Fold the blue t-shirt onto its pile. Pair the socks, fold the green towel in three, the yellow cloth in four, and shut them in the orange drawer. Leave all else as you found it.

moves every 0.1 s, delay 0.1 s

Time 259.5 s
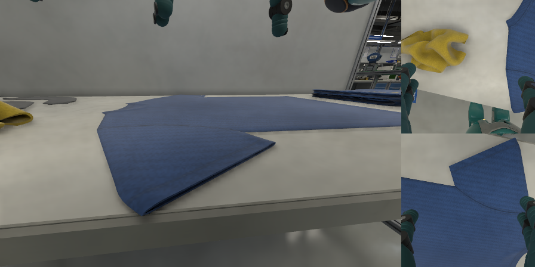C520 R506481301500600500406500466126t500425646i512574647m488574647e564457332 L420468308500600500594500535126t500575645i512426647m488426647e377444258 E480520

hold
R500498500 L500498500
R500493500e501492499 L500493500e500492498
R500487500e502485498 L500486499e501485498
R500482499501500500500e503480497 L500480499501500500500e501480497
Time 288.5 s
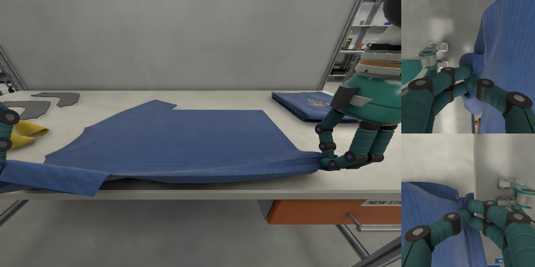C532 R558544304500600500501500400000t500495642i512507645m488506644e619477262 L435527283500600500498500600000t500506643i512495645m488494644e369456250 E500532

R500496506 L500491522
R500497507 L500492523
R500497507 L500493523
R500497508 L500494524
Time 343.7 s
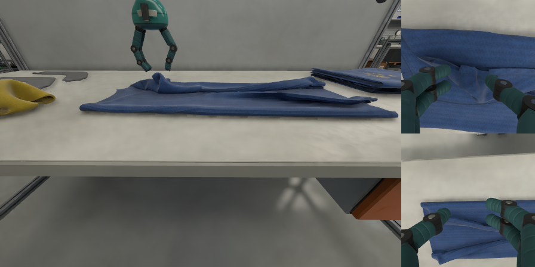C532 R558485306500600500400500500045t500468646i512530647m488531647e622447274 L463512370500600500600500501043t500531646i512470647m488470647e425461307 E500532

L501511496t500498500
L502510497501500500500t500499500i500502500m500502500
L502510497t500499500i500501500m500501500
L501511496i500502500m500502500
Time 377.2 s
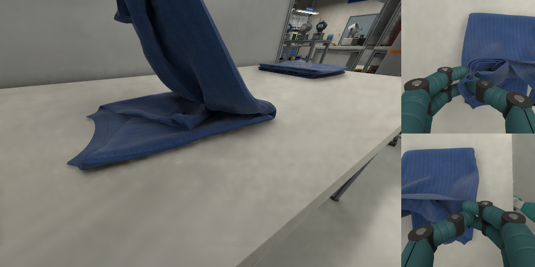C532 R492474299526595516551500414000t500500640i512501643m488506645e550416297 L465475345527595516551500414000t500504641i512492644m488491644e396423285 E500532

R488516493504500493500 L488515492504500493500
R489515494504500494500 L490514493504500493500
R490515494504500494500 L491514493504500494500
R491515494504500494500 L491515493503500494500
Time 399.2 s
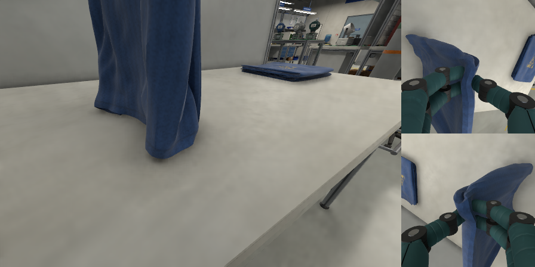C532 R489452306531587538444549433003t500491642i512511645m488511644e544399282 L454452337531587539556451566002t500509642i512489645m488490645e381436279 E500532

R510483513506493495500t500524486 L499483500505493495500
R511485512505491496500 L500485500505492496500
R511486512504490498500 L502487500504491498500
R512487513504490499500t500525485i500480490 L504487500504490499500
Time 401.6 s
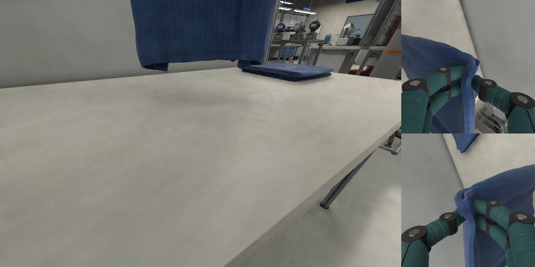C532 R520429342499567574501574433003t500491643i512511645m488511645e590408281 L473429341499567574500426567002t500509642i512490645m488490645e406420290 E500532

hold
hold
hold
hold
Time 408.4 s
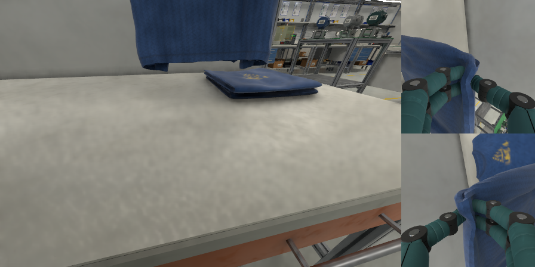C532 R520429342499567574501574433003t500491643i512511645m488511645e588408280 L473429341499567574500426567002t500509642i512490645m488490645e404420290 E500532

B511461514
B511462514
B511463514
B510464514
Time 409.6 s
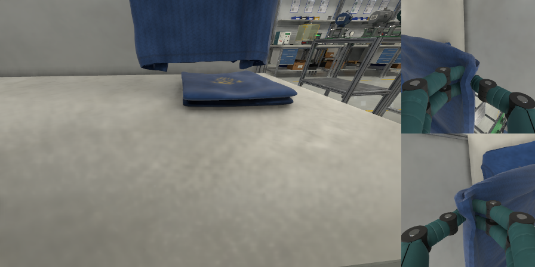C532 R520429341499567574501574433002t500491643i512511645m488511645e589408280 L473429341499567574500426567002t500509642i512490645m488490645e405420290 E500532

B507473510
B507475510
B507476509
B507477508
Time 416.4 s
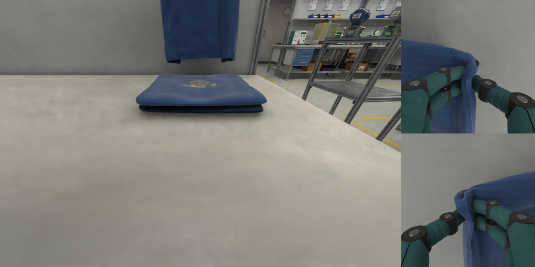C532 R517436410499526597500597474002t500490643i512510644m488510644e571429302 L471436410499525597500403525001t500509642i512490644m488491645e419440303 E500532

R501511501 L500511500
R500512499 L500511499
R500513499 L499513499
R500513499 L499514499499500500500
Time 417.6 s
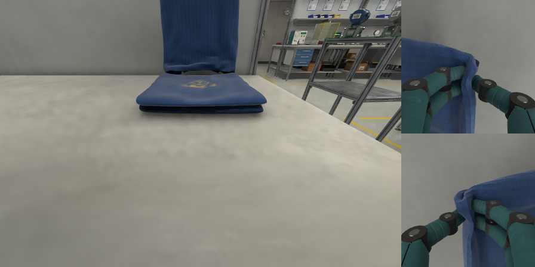C532 R518451404498530595500595470002t500490643i512510644m488510645e576433302 L471451403499530595500405530001t500509642i512490644m488491645e413446303 E500532

R501508478497501500500 L499507477497500500500e487497495
R500508477497500500500 L500508476497500500500e488497495
R500508477496500500500 L500508476496500500500e489497495
R500508478496500500500 L500508478496500500500
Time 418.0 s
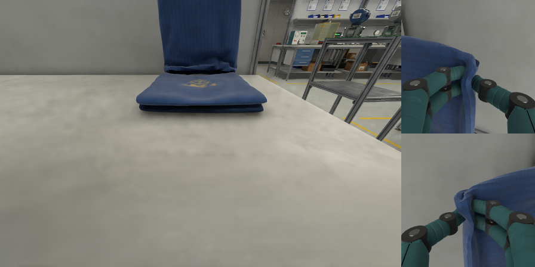C532 R518454395499534594500594466002t500490643i512510644m488510645e580432300 L471454394499534594500406534001t500509642i512490644m488491645e409445301 E500532

R501511479497500500500 L499509479497500500500
R500511480497500500500 L500510481497500500500
R500511482496500500500 L500511482496500500500
R500511483496500500500e504497497 L500511482496500499500
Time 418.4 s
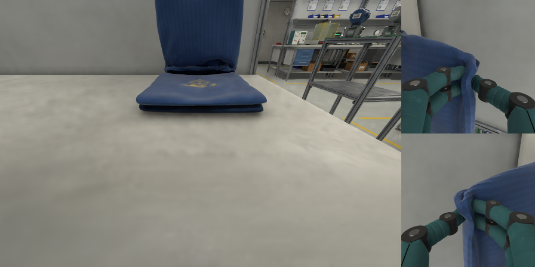C532 R518459385498539592500592461002t500490643i512510644m488510645e585431298 L471459384499539592500408539001t500509642i512490644m488491645e405445299 E500532

R501512483496501500500e504497497 L500512483496500500500
R501513483496500500500e505498497 L499513483496499500500
R500513484496500500500 L500513483496500500500
R500514484496500500500m500480490 L500514483496500500500
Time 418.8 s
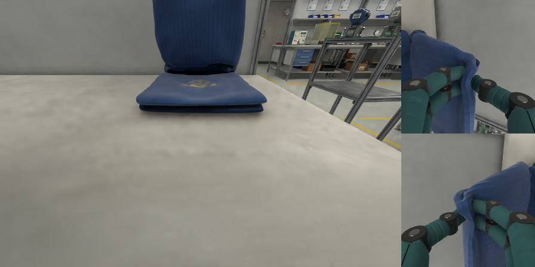C532 R518465377499545589500589455002t500490643i512510644m488510645e587430297 L471465376499545590500410545001t500509642i512490644m488491645e402446298 E500532

R500514483496500500500 L500514484496500500500
R501514483496500500500 L500514484496500500500
R500515484496500500500 L499515484496500500500
R500516485496500499500 L499516484496500500500e496501498
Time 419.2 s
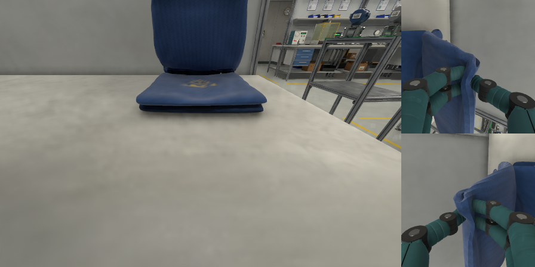C532 R518471371499549587500587451002t500491643i512510644m488510645e588431297 L471471370499549587500413549001t500509642i512490644m488491645e401447298 E500532

R500515486496500499500 L500514485496500500500
R500509491 L500508491
L500503497
hold
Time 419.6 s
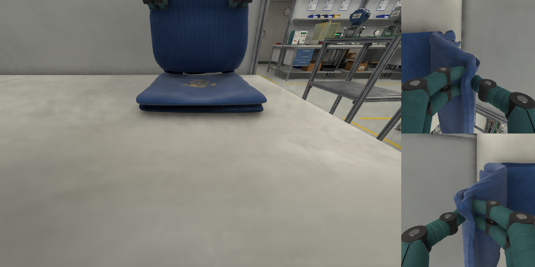C532 R518476366499553585501585447002t500491643i512510644m488510645e589432297 L471475365499553585500415553001t500509642i512490644m488490645e400448297 E500532

hold
hold
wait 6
R501500492498500500500 L500500492498500500500
R501501484497500500500 L500500484497500500500
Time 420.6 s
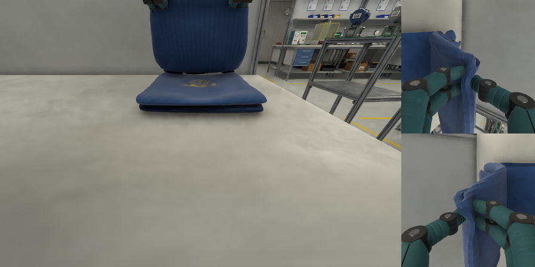C532 R518476365499553585501585447002t500491643i512510644m488510645e589432297 L471476365499553585500415553001t500509642i512490644m488490645e400448297 E500532

R500501481497500501500 L499500481497500499500
R500502482497500500500 L499502482497499499500
R500503483497501500500 L499503483497499500500
R500503483497501500500 L500503483497500500500
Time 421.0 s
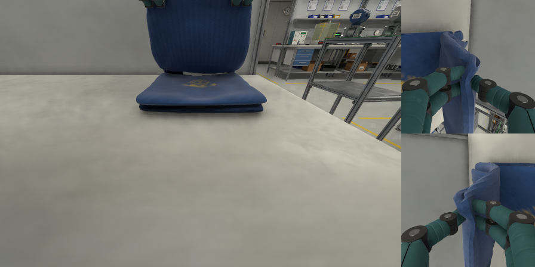C532 R518476357499557582501582443002t500491643i512510645m488510645e590431296 L471476357499557582499418557001t500508642i512490644m488490645e399447297 E500532

R500504484497500500500 L500503484497500500500
R500504484497500500500 L500504484497500500500
R501505485497500500500 L500505485497500500500e500497499
R500505485497500500500e501496498 L500505485497500500500e499496499
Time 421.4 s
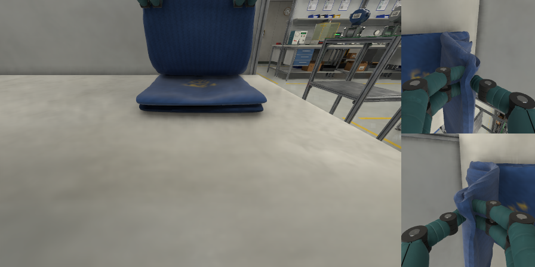C532 R518478350499560580501580440002t500491643i512510645m488510645e591430295 L471478349499560580499420560001t500508642i512490645m488490645e398447296 E500532

R500506485497500500500e501495498 L500506485497500500500
R500506486498500500500 L500507485497500500500
R500509487498500500500 L500509486
R500511487497500500500 L500511487498500500500
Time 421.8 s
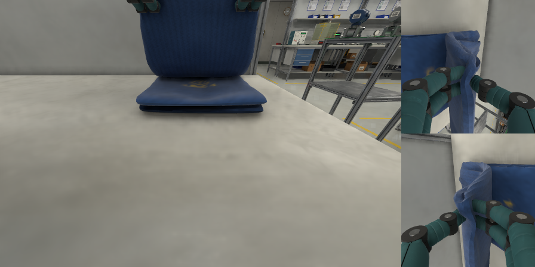C532 R518482343499563577500577437002t500491643i512510645m488511645e591429295 L471482342499563577499423563001t500508642i512490645m488490645e398447296 E500532

R500512486497500500500 L500512487497500500500
R500513487498500500500 L500513487497500500500
R500515488498500500500 L500514487498500500500
R500515488497500500500 L500514488498500500500
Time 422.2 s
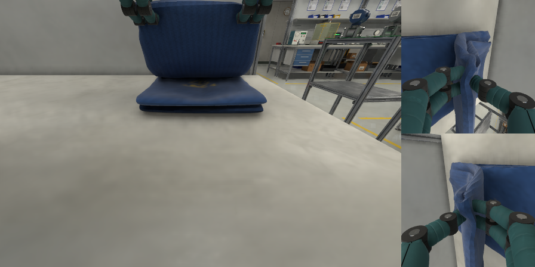C532 R518487338499566575500575434002t500491643i512510645m488511645e591431295 L471487337499566575499425566001t500508642i512490645m488490645e398449296 E500532

R500514489497500500500 L500514489497500500500
R500514490498500500500 L500514490497500500500
R501515491498500500500 L500514491497500500500
R501514492497500500500 L500514492
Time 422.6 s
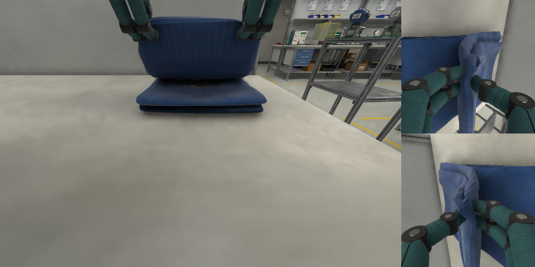C532 R518494332499569573500573431002t500491643i512511645m488511645e590434297 L472494332499569572499428569001t500508642i512490645m488490645e398453297 E500532

R500514492497500500500 L500515492498500500500
R500515493 L500515492497500500500e500504501
R500515493498500500500 L499515493
R500515493497500500500 L499515493498500500500
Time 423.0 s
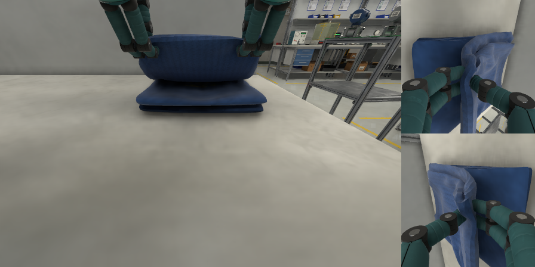C532 R518500330499571571500571429002t500491643i512511645m488511645e589436298 L472500329499571570499430571001t500508642i512490645m488490645e399455297 E500532

R500516494497500499500 L500515493497500499500
R500517495 L500516494497500500500
R500517495498500500500 L500517495498500500500
R500516496497500500500e499505503 L500516496498500500500
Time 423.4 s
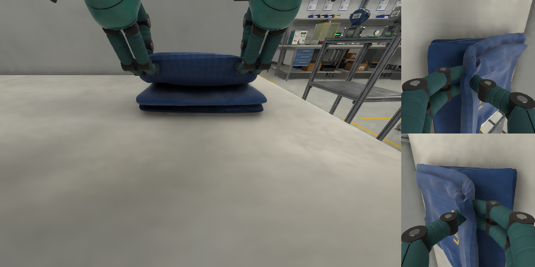C532 R518507327500573568501568427002t500491643i512511645m488511645e588440300 L472507326499574568499432574001t500508642i512490645m488490645e399459298 E500532

R500509498 L500509498
L500503499
hold
hold
hold
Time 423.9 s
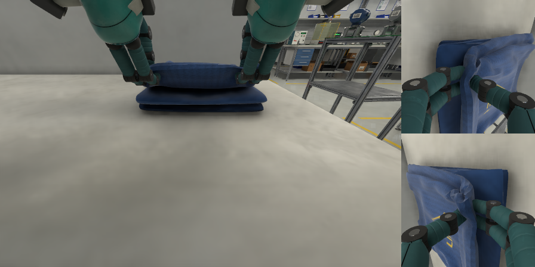C532 R518510326500575567501567425002t500491643i512511645m488511645e587442301 L472510326499574567499433574001t500508642i512490645m488490645e399461298 E500532

hold
R501504498498499500500 L499504498498500500500
R502508496496499501500 L498508497496500500500
R503508496496500500500 L498508497495500500500
R502506497496500500500t500523487i500481491m500480490 L498505497495500500500t500479488i500519491m500519491
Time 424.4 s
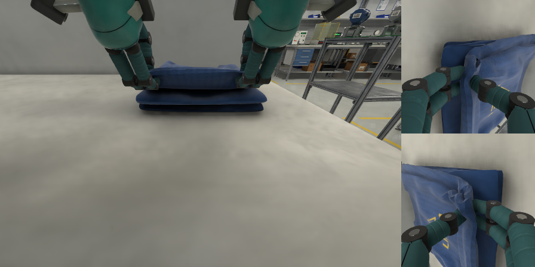C532 R519512325499577564501564423002t500491642i512511645m488511645e588442301 L471512325499577564499436577001t500508642i512490645m488490645e398462298 E500532

R501504498497500500500t500520489i500483492m500483492 L498503498t500481490i500517492m500517492e498496498
R501501499498500500500t500519490i500484493 L498501499498500500500t500482491m500516492
R501500499t500513494i500488495m500488495 L499500499t500488495i500512495m500512495
R502501499499500500500t500500499i500499499m500499499 Lt500501500i500501499m500501499
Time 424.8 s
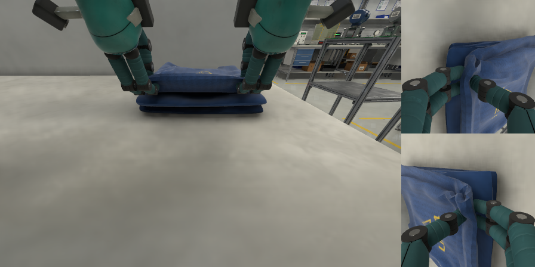C532 R519514324498579561501561421003t500491643i512511645m488511645e589443300 L471514324500580561499439580001t500508642i512489645m488490645e398462297 E500532

R501499500499500500500t500491502i500506501m500506501 L499500499499500500500t500510503i500494501m500493501
R501499500499500500500t500490503i500507501m500507501 L499499499498500500500t500511503i500493501m500493501
R501499500499500500500t500487503i500511501m500510501 Lt500513503i500489502m500489501
R500499500498500500500t500492501i500506500m500506500 L500499500499500500500t500508501i500494501m500494500
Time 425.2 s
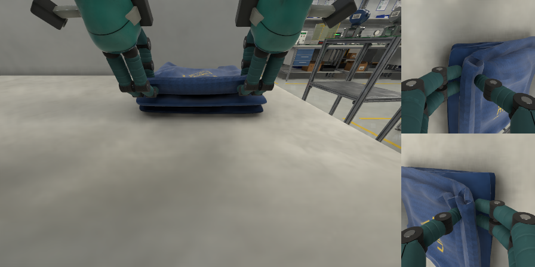C532 R519514324499580560501560420017t500482645i512517646m488517646e589443300 L471514323500581559499441581018t500518645i512484646m488483647e397462297 E500532

Rt500493500i500506500m500507500 Lt500507500i500493500m500493500
R500500499499500500500t500497500m500503500 L500500499499500500500t500502500i500497500m500497500
R500500498t500495500i500506500m500506500 Lt500505500i500494500m500494500
R500499498498500500500m500504500 L499499498498500500500t500503500m500496500
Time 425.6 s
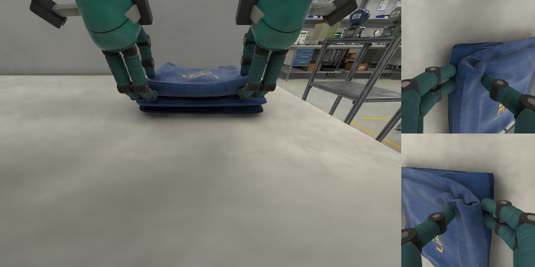C532 R519514323499581558501558419032t500474646i512524646m488524647e590443300 L471514323500582558499442582032t500526646i512476647m488476647e397462297 E500532

R500497496495500500500t500496500i500505500m500505500 L499497496495500500500t500505500i500495500m500495500
R500495493492500500500t500497500 L500494493492500500500
R501492489490500500500t500497500i500504500m500504500 L500491489490500500500t500504500i500496500m500496500
R502489486490500500500t500496500i500504500m500504500 L499489486490500500500t500503500i500496500
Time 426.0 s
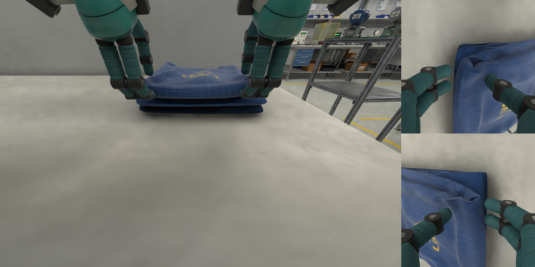C532 R519513321499586551501551414042t500470646i512529646m488529647e590441299 L471512320500586550499450586043t500531646i512471647m488471647e397460297 E500532

R502487485490500500500 L498487485490500500500t500503500i500496500m500497500
R502486486490500500500 L498486487490500500500
R503484490490500500500 L497484490489500500500
R504483492489500499500 L496483492489500501500
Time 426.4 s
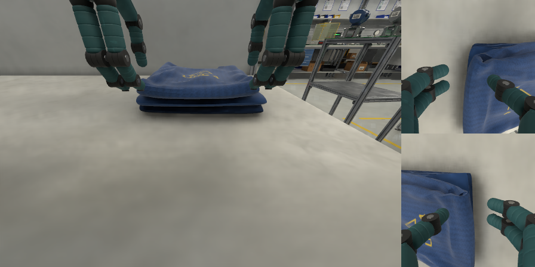C532 R520507314498593537502537407049t500466646i512532646m488533647e593436296 L470507314500593537499463593049t500534646i512467647m488468647e396455296 E500532

R506480493489501499500 L495480493489500501500
R507477494489501500500 L493477494489500500500
R509474494489500500500 L491474495489500500500
R510472494489500500500 L490472495489500500500
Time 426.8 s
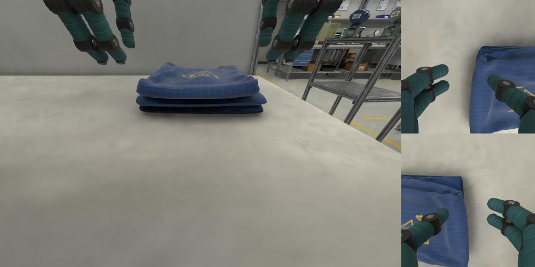C532 R523497311499598521501521402049t500466646i512533646m488533647e596432293 L467497310500598521499479598050t500534646i512467647m488467647e394450294 E500532

R511470496489500500500 L489470496489500500500
R511471497489500500500 L489471497490500500500e495485494
R507482498 L493482498494500500500
R502494499
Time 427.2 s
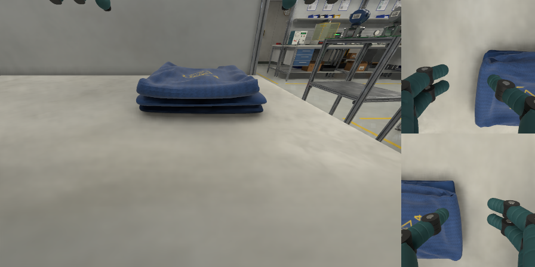C532 R528485309499600506502506400049t500466646i512533646m488533647e600428288 L463485308501600506499494600050t500534646i512467647m488467647e392444291 E500532

L500500501
L500500501
hold
hold
B498501500
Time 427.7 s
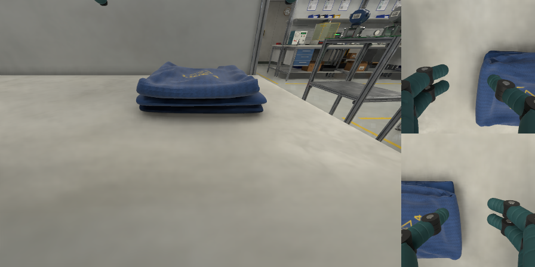C532 R528484309499600506502506400049t500466646i512533646m488533647e600428288 L463484308500600505499495600050t500534646i512467647m488467647e391443291 E500532

B494502500
B488505500
B481508500
B474510500
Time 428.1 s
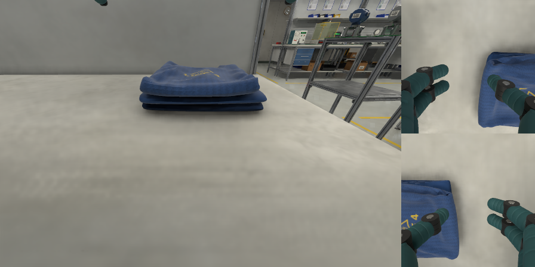C532 R528484309499600506502506400049t500466646i512533646m488533647e601428289 L463484308500600505499495600050t500534646i512467647m488467647e392443291 E500532

B468513500
R500499499500500500500 B463515500
B457517500
B452519500
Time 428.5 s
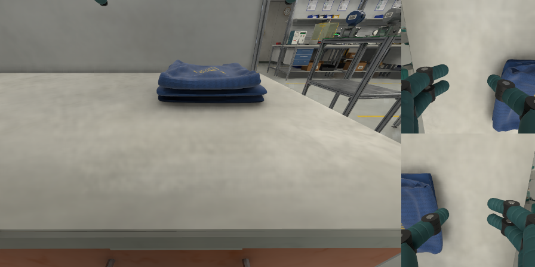C532 R528484309499600505501505400049t500466646i512533646m488533647e601428290 L463484308500600505499495600050t500534646i512467647m488467647e392443293 E500532

B448521500
B445522500
B441523500
R500500499 B438524499
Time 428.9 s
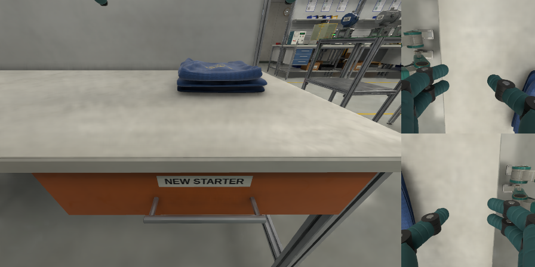C532 R528484309499600505502505400049t500466646i512533646m488533647e600428288 L463484308500600505499495600050t500534646i512467647m488467647e391443291 E500532

B436525499
B435526500
B435526500
B434527500
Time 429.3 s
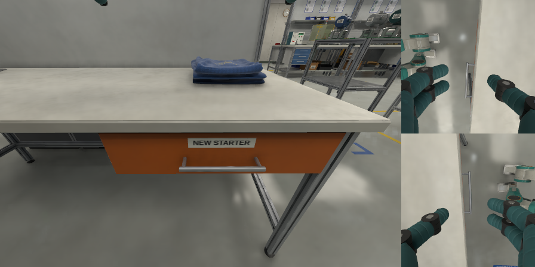C532 R528484308499600506502506400049t500466646i512533646m488533647e602428292 L463484308500600505499495600050t500534646i512467647m488467647e393443295 E500532

R500500500 B435526500
B436526500
B437525500
B440523500
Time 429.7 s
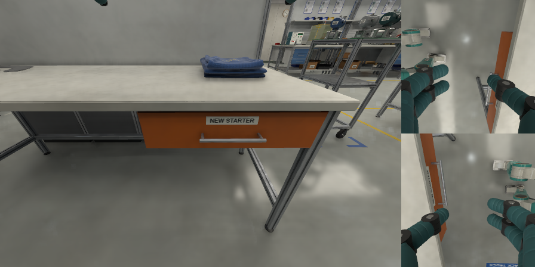C532 R528484309499600506502506400049t500466646i512533646m488533647e600428288 L463484308500600505499495600050t500534646i512467647m488467647e391443291 E500532

B444522500
B447521500
B451520500
B456518500
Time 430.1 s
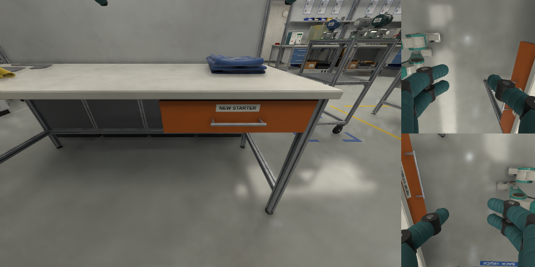C532 R528484309499600506502506400049t500466646i512533646m488533647e600428288 L463484308500600505499495600050t500534646i512467647m488467647e391443291 E500532

B462515500
B468513500
B473511500
B479508500
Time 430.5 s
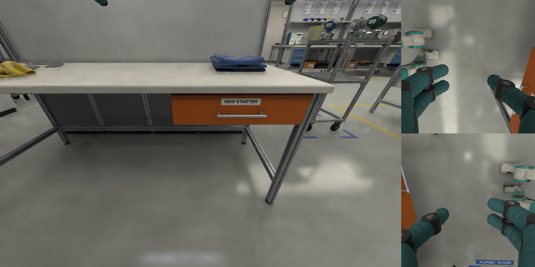C532 R528484309499600506502506400049t500466646i512533646m488533647e601428290 L463484308500600505499495600050t500534646i512467647m488467647e392443292 E500532

B485505500
B492503500
hold
hold
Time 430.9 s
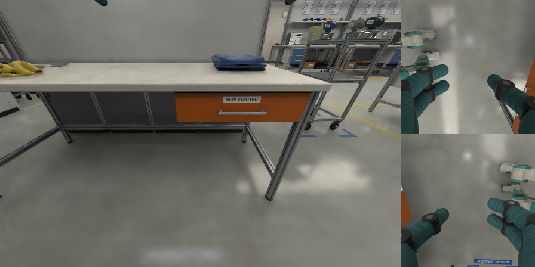C532 R528484309499600506502506400049t500466646i512533646m488533647e600428289 L463484308500600505499495600050t500534646i512467647m488467647e391443291 E500532

hold
hold
hold
R503513509505500500500
